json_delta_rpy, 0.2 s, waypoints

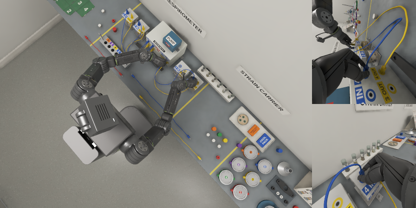R 678 -104 139, 61 33 -72, 45 -89 -3, 3, tips 13 28 105, 13 51 106, 5 37 55, -9 35 49, -18 34 45. L 608 139 115, 67 -7 -74, 2 100 -7, 2, tips 13 -30 103, 13 -52 105, 6 -38 53, -8 -36 47, -18 -35 43. Base. Camera 219 -192 1428, 9 10 -99, 73 -68 0

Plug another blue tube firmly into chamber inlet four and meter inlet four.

{"right": {"position": {"x": 0.2, "y": -0.1, "z": -1.2}, "rotation": {"roll": 0.1, "pitch": 0.0, "yaw": 0.0}, "grip": 0.00, "thumb": {"thumb_x": -0.2, "thumb_y": 6.4, "thumb_z": -1.5}, "index": {"index_x": 0.9, "index_y": -7.6, "index_z": -2.4}, "middle": {"middle_x": -0.1, "middle_y": 0.2, "middle_z": 0.4}, "ring": {"ring_x": -0.2, "ring_y": 0.3, "ring_z": -0.9}, "little": {"little_x": 0.4, "little_y": 0.0, "little_z": 0.2}}, "left": {"position": {"x": 1.1, "y": -0.1, "z": -0.1}, "rotation": {"roll": 0.0, "pitch": -0.1, "yaw": 0.0}, "grip": 0.00, "thumb": {"thumb_x": 0.2, "thumb_y": -8.4, "thumb_z": -3.0}, "index": {"index_x": 1.1, "index_y": 9.2, "index_z": -2.7}, "middle": {"middle_x": 0.0, "middle_y": -0.1, "middle_z": 0.0}, "ring": {"ring_x": -0.1, "ring_y": 0.6, "ring_z": 0.5}, "little": {"little_x": 0.3, "little_y": -0.1, "little_z": 0.3}}}
